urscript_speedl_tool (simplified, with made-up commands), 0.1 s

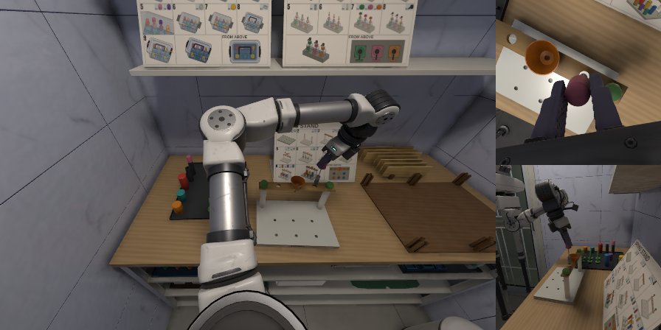R 258 367 447, -20 94 26, 79 0 61, 24. Base. Camera 640, 0 65 76, 100 0 0

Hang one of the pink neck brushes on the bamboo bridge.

speedl(in_tool([-0.008, -0.001, 0.024, 0.00, 0.00, 0.00]), a=5)
rq_move(219)
set_base([0.000, 0.000, 0.00])
